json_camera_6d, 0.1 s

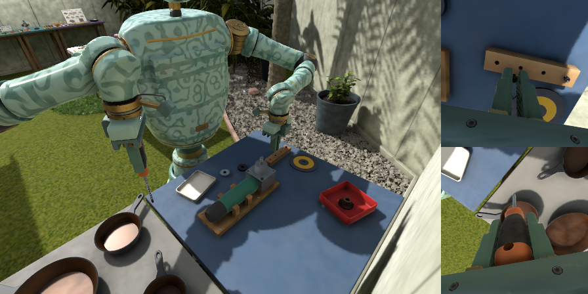R -179 33 508, 3 82 58, 14 57 -81, 30. L 208 3 874, 5 81 58, 73 -42 53, 7. Base. Camera 585, -5 -81 -58
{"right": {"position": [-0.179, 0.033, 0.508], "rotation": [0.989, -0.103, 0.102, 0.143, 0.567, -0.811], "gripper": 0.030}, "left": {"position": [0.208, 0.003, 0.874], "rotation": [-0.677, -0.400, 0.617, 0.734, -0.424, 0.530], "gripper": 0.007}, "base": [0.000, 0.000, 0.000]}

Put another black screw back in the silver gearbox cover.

{"right": {"position": [-0.179, 0.033, 0.508], "rotation": [0.989, -0.104, 0.102, 0.143, 0.568, -0.811], "gripper": 0.000}, "left": {"position": [0.183, 0.000, 0.839], "rotation": [-0.678, -0.401, 0.616, 0.734, -0.425, 0.530], "gripper": 0.000}, "base": [0.000, 0.000, 0.000]}
